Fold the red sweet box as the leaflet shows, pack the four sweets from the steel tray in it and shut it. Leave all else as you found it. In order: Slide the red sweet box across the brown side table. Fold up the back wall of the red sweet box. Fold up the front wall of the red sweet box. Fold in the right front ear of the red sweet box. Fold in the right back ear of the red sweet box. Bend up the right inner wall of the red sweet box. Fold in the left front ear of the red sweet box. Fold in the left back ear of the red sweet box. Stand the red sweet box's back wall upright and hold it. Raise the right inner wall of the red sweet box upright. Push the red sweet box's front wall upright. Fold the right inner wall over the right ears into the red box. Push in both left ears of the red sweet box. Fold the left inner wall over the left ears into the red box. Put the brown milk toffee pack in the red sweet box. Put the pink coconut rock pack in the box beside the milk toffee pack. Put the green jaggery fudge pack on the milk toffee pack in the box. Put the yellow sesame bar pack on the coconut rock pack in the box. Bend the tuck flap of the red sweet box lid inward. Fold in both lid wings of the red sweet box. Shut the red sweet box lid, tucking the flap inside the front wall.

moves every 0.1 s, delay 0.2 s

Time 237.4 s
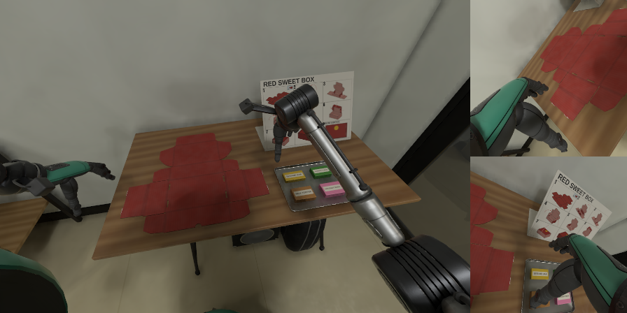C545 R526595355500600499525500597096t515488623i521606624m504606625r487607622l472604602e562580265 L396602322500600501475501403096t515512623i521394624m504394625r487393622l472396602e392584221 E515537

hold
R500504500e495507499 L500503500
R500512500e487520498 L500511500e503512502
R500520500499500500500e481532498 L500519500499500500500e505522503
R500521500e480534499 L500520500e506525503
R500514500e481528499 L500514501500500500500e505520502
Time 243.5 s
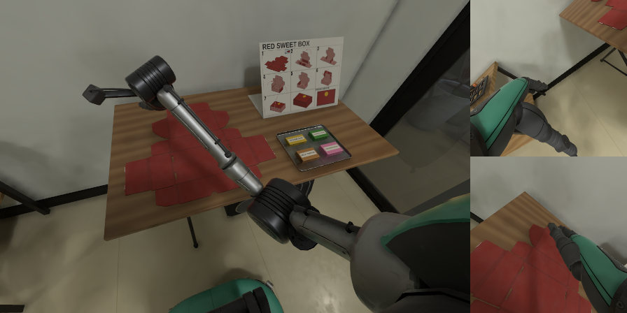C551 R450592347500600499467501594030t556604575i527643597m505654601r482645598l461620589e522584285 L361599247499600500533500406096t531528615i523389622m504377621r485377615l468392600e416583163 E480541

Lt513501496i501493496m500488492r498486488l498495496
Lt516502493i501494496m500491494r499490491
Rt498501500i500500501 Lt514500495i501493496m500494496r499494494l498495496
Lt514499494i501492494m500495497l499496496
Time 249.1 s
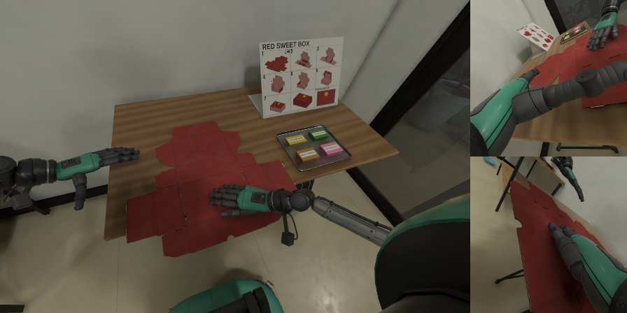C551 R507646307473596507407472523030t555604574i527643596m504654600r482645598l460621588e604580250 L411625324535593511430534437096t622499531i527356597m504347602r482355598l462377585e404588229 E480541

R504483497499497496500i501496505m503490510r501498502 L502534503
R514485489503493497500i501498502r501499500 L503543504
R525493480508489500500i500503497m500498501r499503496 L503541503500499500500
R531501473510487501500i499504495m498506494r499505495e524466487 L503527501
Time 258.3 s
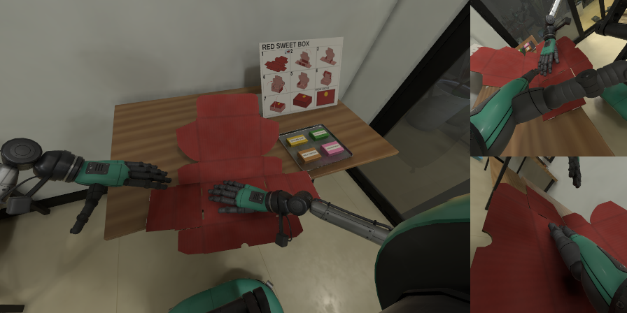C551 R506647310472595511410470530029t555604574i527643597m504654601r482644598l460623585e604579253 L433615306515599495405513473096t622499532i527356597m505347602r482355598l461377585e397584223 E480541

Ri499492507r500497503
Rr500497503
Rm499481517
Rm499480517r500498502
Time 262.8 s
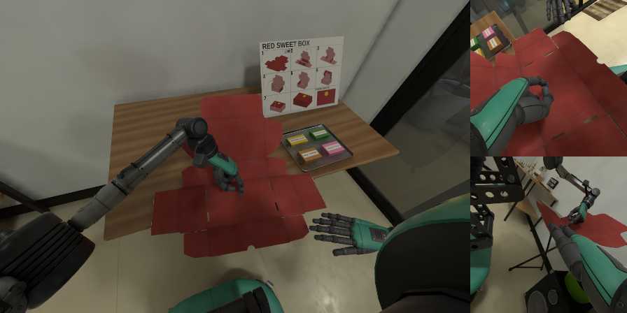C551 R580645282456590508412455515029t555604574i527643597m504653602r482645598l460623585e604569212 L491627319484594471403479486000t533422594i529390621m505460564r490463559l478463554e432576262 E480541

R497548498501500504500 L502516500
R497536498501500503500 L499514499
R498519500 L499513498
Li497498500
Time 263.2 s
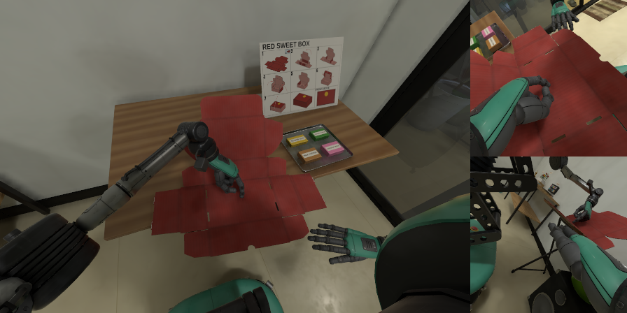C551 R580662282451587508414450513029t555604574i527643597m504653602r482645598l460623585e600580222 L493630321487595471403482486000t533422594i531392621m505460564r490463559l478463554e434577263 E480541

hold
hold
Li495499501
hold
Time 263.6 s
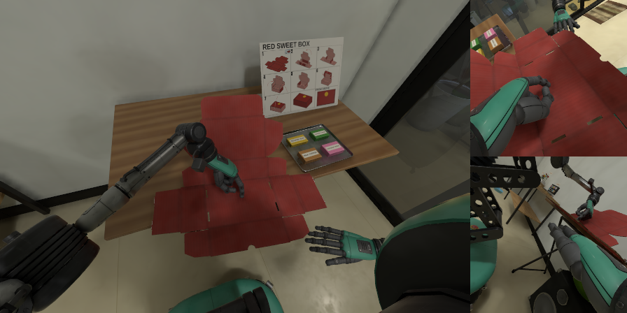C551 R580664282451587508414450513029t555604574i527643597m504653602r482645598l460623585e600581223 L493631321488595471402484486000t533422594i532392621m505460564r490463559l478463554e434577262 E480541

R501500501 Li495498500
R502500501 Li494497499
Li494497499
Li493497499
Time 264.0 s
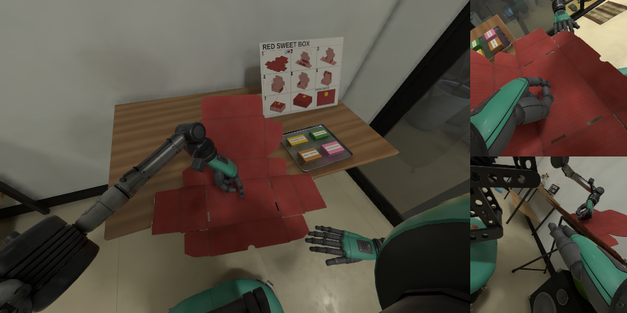C551 R580663282451587508414450513029t555604574i527643597m504653602r482645598l460623585e600581223 L493631321489595471402484486000t533422594i531392622m505460564r490463559l478463554e434577262 E480541

Li493496499
hold
R502496502 L500511498i493496498
R510481503499499498500e511486495 L500508499500500504500i492496498
R517464504499499496500e517476489 L500506500500500503500i492495498
R515453505499499495500e517470484
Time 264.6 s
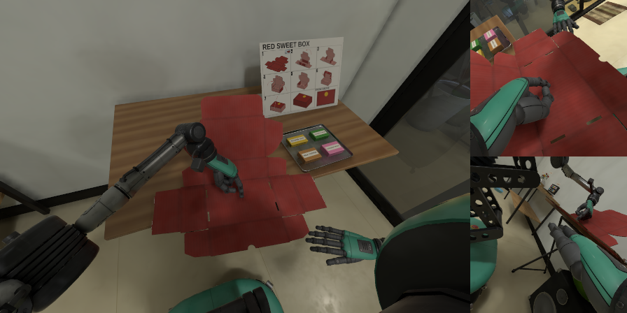C551 R581662282451587508414450513029t555604574i527643597m504653602r482645598l460623585e601579222 L493631320489595471402484487000t533422594i530392622m505460564r490463559l478463554e434578262 E480541

R505453506499501496500e512472481 L500505501
R484462511499506496500 Li495498499
R466473515498511495500
R456477518498514495500
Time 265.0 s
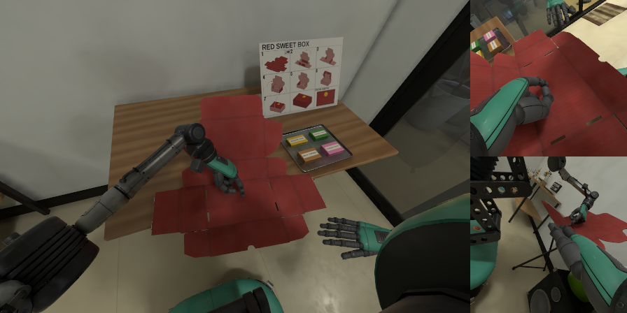C551 R585645284457590507411457514029t555604574i527643597m504653602r482645598l460623585e606568214 L493631320489595471402485487000t533422594i526387620m505460564r490463559l478463554e433578262 E480541

R455480519498515495500 Li497502501
R457485523499514495500
R459491527499514495500e502499503 Li498504502
R462498531498513496500e508502515 Li498505502
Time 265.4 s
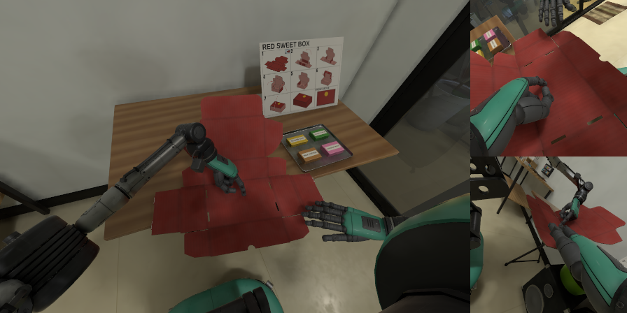C551 R568636292467594511412465532029t555604574i527643597m504653602r482645598l460623585e604565207 L493631320489595472402484487000t533422594i525384619m505460564r490463559l478463554e434578262 E480541

R464502534498513496500
R464505536498512495500 Li499506502
R465507535498511496500 Li499507503
R473518529499508498500 Li500509503
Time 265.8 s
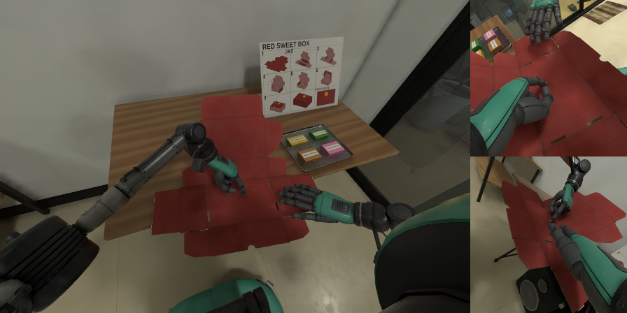C551 R553635304476596513417472548029t555604574i527643597m504653602r482645598l460623585e608566216 L493631320489595472402484487000t533422594i525385619m505460564r490463559l478463554e434578262 E480541

R483527521 Li500510503
R493528511 Li500510503
R496522503 L496505498i501510503
R489512496 L487505494
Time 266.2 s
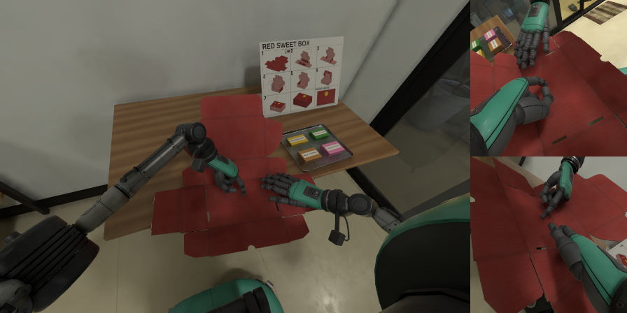C551 R544643314480597513421476556029t555604574i527643597m504653602r482645598l460623585e608572227 L493631320489595472402484486000t533422594i526386619m505460564r490463559l478463554e434577262 E480541

R480506492500500499500i500500501 L477505491i501509503
R474504490i501500501 L471505490i501510503
R474504493i501499502m501497504 L471505492499500503500i500510504
R478504503498496498500r501498502 L475505497499497503500
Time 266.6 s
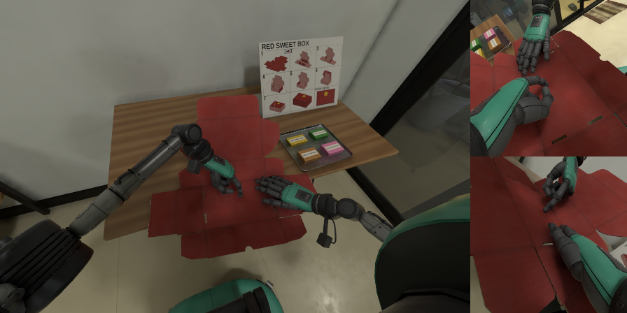C551 R538646313479596515421474556031t555604574i526645595m504656599r481646596l460623585e606575227 L488631319489595472402484486000t533422594i529388620m505460564r490463559l478463554e428579259 E480541

R481503513498493498500i501497503m501496505 L478505502499495503500i498510504
R483503519498492498500m501495506r502498503 L480505506499493503500i497510504
R483504521498492498500m501495506 L480505507499493503500i496510504
R484504521498492498500i499498502m501495506 L479505507499492503500i496510503
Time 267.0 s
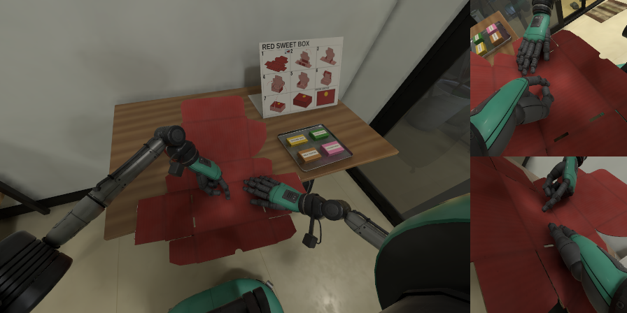C551 R529646315478596514419473552031t555604574i527644596m504655600r482645597l460623585e604579234 L479631318490595471403484482000t533422594i531389621m505460564r490463559l478463554e423580257 E480541

R485504519498493497500m500495506 L480505506500493503500
R491504512498496497500m500495506r500499501 L486505504i495509503
Ri498498502 Li495509503
Ri498498503m499495505r499500500 L497505500499499503500i494509503
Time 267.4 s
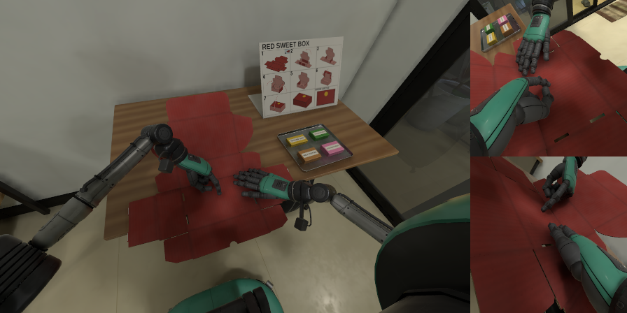C551 R523646323476596512414473543030t555604574i528643596m505655601r484645598l460623585e601583243 L473631321493595470405484472000t533422594i532391621m505460564r490463559l478463554e420580255 E480541

Rm499496505r499499501
Rm498495505r498499501 Li494510503
R501495500m498494506r498499500 L497499501i493509503
R502479498i499498502r498499501 L497489501
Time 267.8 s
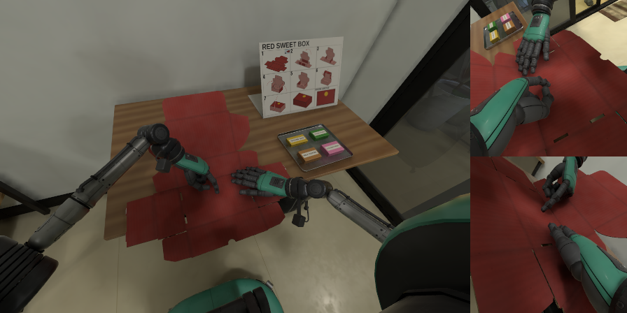C551 R523646323476596512414473543030t555604574i527644597m505655601r483645598l460623585e601583243 L472631321493595470405484472000t533422594i531390621m505460564r490463559l478463554e420580255 E480541

R512474491499497499500i499500500r500500499 L503485494499499503500i494508502
R525481482500494501500i500501498m500501499r501501499e519477485 L515489482499498504500i500498499
R536492476500491503500i501502498m501504496e515478476 L517497479i503492498
R539495475501490503500 L510500487500499502500i504491498
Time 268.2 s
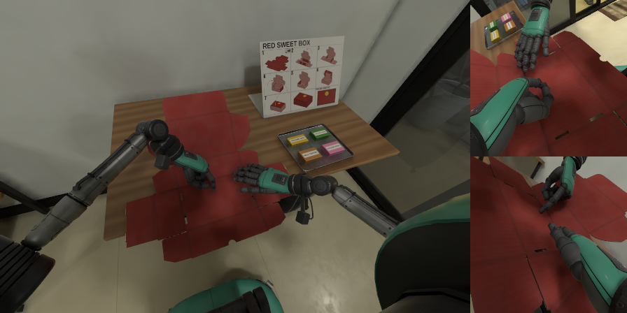C551 R526638320477597511412474541026t555604574i526642599m503649606r482644598l460623585e607576240 L473627319491595469406482471000t533422594i524400624m505460564r490463559l478463554e419580254 E480541

R539495476502490504500
R539496475501490504500m500501499 Li502498499
R540499477500490504500
R540503480500489504500
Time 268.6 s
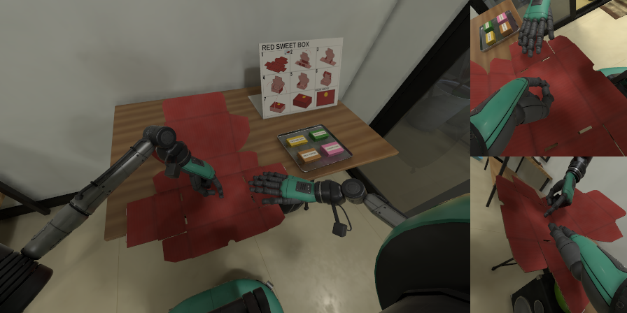C551 R541636311470595510409469528029t555604574i527644597m504653603r483645597l460623585e609572228 L477627315489594469407479470000t533422594i528390622m505460564r490463559l478463554e418581253 E480541

R541509483501488504500
R542515486501486505500
R542519488500486506500
R541520489500486506500
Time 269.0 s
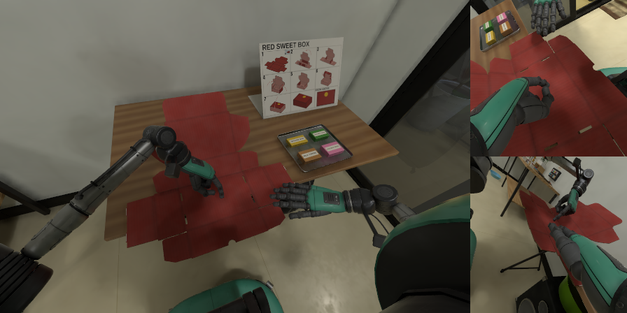C551 R557638303463593506408463514029t555604574i527644597m504653602r483645597l460623585e608571225 L477627315489594469407479470000t533422594i529390621m505460564r490463559l478463554e418581253 E480541

R530527491500489505500e500508522 L501504501
R514538494500494505500e493515522 L502511501
R502547496499498505500 L502516501
R497549497500500504500 L501516500
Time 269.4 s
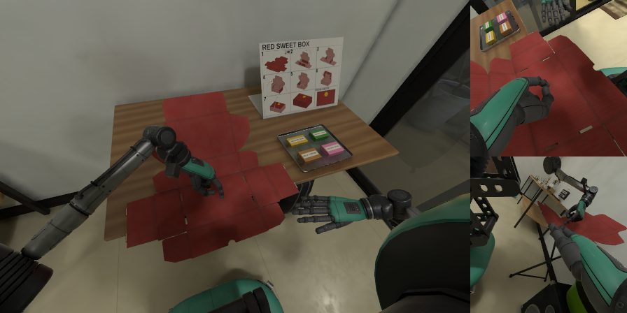C551 R570647298455589499411455498029t555604574i527644597m504653602r483645597l460623585e607575233 L477628315489594469407479470000t533422594i529390621m505460564r490463559l478463554e419581253 E480541

R497537497500500503500 L500514499
R498518499
Li497498499
hold
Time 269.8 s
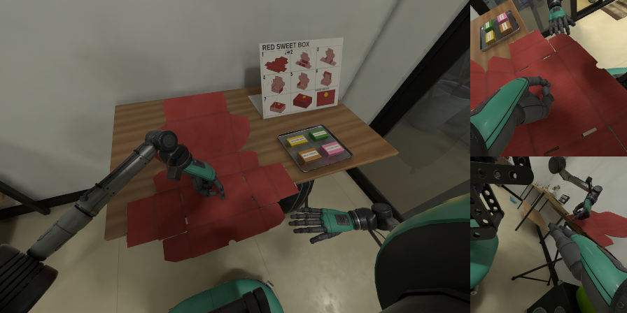C551 R569663297449586499414449497029t555604574i527644597m504653602r483645597l460623585e601584241 L478631317492595470406483469000t533422594i532392622m505460564r490463559l478463554e420582253 E480541

hold
R480500492500502499500 Li496498500
R460499483500503498500 L500511497i495497500
R447498477500503498500e498497465
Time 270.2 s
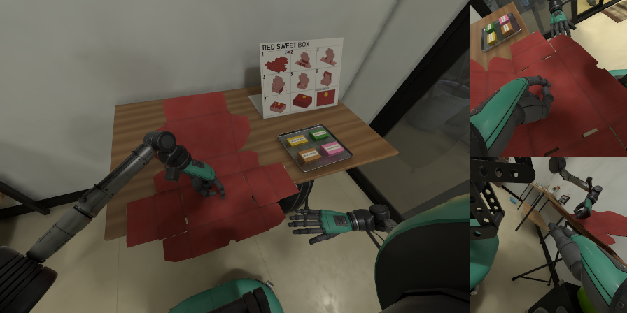C551 R569664297450587499413450498029t555604574i527644597m504653602r483645597l460623585e601584238 L478631316494595470406484469000t533422594i531392621m505460564r490463559l478463554e420582253 E480541

R447497478500503498500 Li494496499
R447498478499503499500 Li494496499
R447497479500503499500 Li494496499
R447497478500503499500 Li494495499
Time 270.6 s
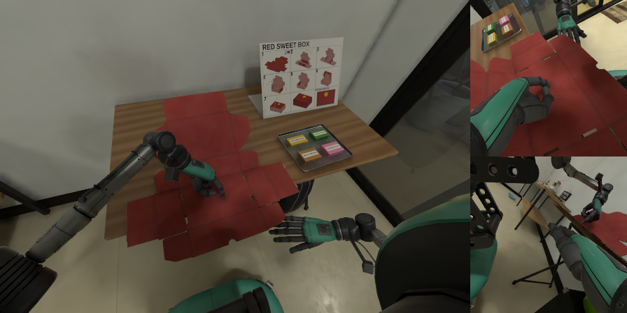C551 R548663288453588501412453501029t555604574i527644597m504653602r483645597l460623585e599582225 L478631316494595470406485469000t533422594i530392622m505460564r490463559l478463554e420582253 E480541

R448497478500504498500 Li493495498
R451495480500504498500e493498483
R456490482500504498500 Li493495498
R471477488500504498500 Li493494498
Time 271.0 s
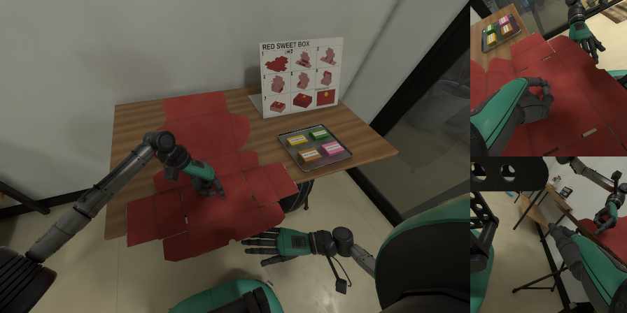C551 R527662279456590503410456506029t555604574i527644597m504653602r483645597l460623585e595582217 L478631316494595470406485470000t533422594i530392622m505460564r490463559l478463554e420582253 E480541

R485465494499504498500
R493460502499504498500
R494461508500504499500
R492464516500504499500
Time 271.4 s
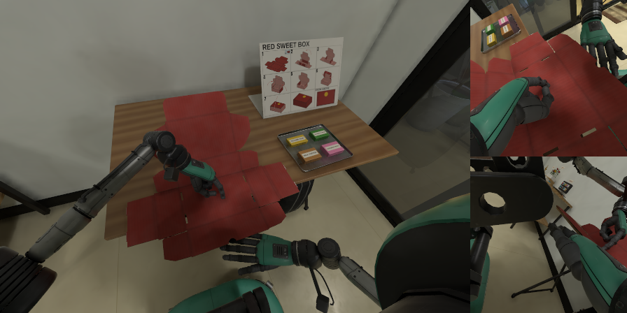C551 R517652275460591505409459511029t555604574i527644597m504653602r483645597l460623585e598577212 L478631316494595470406485470000t533422594i529388621m505460564r490463559l478463554e420583253 E480541

R489469523501505498500 Li495504501
R487478531502505497500 Li496505502
R486488535503505497500l497505494
R487500535504504498500l495506493
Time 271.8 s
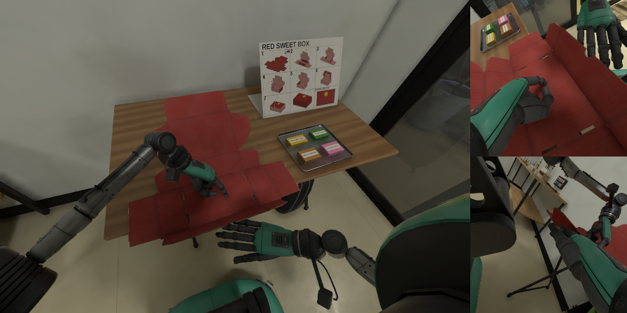C551 R513639281463593507409462517029t555604574i527644597m504653602r483645597l463618590e601576216 L478631316493595470406484470000t533422594i527381617m505460564r490463559l478463554e420583252 E480541

R490508530504503499500 Li497507503
R495509519l495503495 Li498508503
R499504507l495501497 Li498509504
R505495490499500500500r497500500l496500499 Li498511505
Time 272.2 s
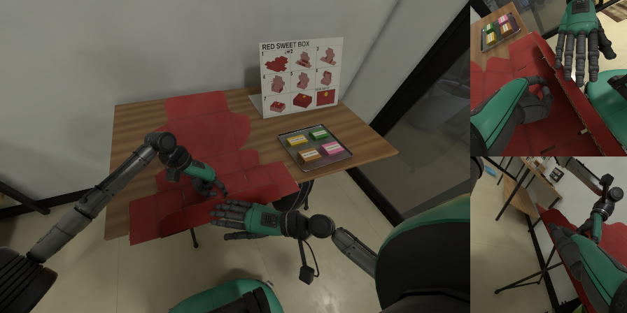C551 R508639293466593513409464519029t555604574i527644597m504653602r484645597l461624584e598582223 L478631316493595470406484469000t533422594i527381617m505460564r490463559l478463554e420583252 E480541

R510490476497499500500e509482482 Li499512505
R514495466496497502500r497500500l499499502e510477477 Li499513506
R518504463496496503500r500500501 Li499514506
R530508466497496503500r501500500l500499501 Li499515506
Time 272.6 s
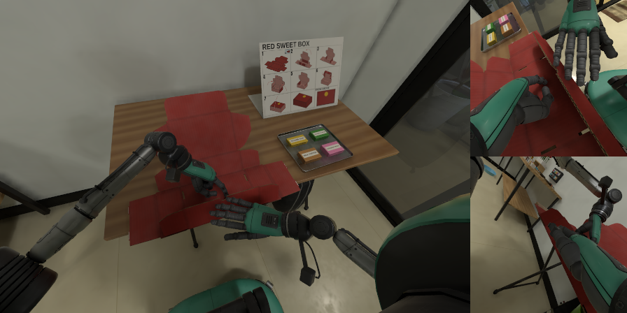C551 R510636287465593512409463519029t555604574i527644597m504653602r482645597l458625582e601577217 L478631316494595470406484469000t533422594i528382617m505460564r490463559l478463554e420583252 E480541

R541506475499497503500 Li499516506
R546500496502498503500r500501498l501498502 Li499517506
R545494515504499504500r500502497l502499502 Li499518506
R544491527506499504500r500503497 Li499519507
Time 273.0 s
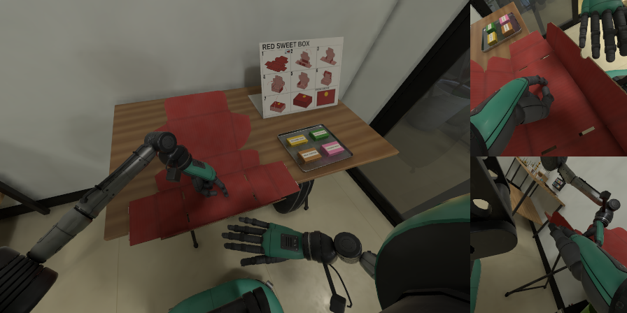C551 R523637275460591508410459515029t555604574i527644597m504653602r483643600l458624583e603566207 L478631316494595470406484469000t533422594i528383618m505460564r490463559l478463554e420583252 E480541

R544491531507499504500 Li498520507
R544490532508499504500r500502497 Li497520506
R543490531507499504500r500502497 Li497521506
R543489530507500504500r500500499e504507515 Li496522506
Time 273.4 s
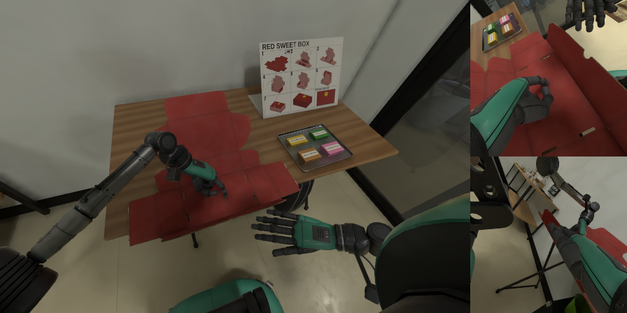C551 R540633286454587515413452510029t555604574i527644597m504653602r483645598l460623585e603568208 L478631316494595470406484469000t533422594i530387620m505460564r490463559l478463554e420583252 E480541

R542489531507500504500e506507519 Li496522506
R542489531508499504500r500499501e506508521 Li496522506
R539490529507499503500e505508522 Li496522506
R525493519504500502500e503505514 Li496523505
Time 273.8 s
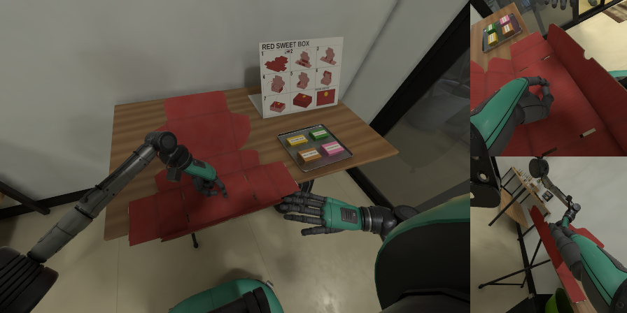C551 R557628298448582524416446504029t555604574i527644597m504653602r483645597l460623585e604571215 L479631316494595470406485469000t533422594i530388621m505460564r490463559l478463554e420583252 E480541

Re501502506
Li496523505
R499500500
Li496522505
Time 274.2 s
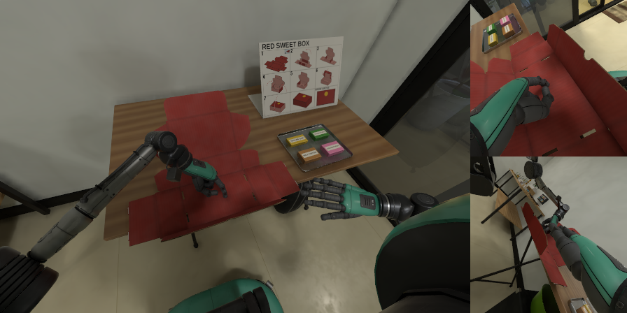C551 R566626305446579528418443501029t555604574i527644597m504653602r483645597l460623585e605572219 L479631316494595470406485469000t533422594i529390621m505460564r490463559l478463554e420582252 E480541

hold
hold
R498501500
Li495519504
